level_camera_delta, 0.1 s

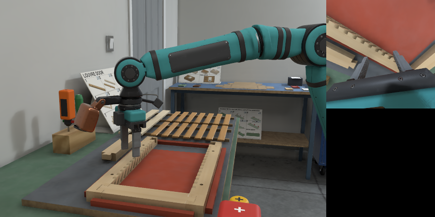R -96 298 875, -1 100 0, 52 0 -86, 66. Camera 387, 0 20 98, 100 0 0

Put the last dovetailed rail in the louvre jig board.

R485500556501474500500
